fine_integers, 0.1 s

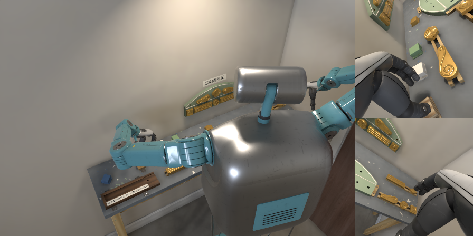R 369 -431 299, 0 0 -100, 100 0 0, 96, tips 15 -12 123, 21 106 124, 4 106 125. L 506 368 65, 0 -1 -100, -52 85 -1, 45, tips 15 -17 124, 24 -77 125, 7 -77 125. Base. Camera -561 404 1151, 75 -14 -65, -23 -97 -4
36948,-43103,29912,22198,22188,0,9600,1503,-1200,12308,2122,10562,12426,404,10631,12533,50563,36803,6452,8526,-30188,140,4546,1527,-1655,12396,2370,-7717,12534,687,-7685,12485,0,0,0

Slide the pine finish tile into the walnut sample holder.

36931,-43117,29912,22198,22187,0,9600,1500,-1198,12309,2123,10560,12426,403,10630,12534,50467,37901,5411,8101,-30370,0,4555,1543,-1645,12395,2366,-7719,12508,690,-7691,12481,-3,23,0
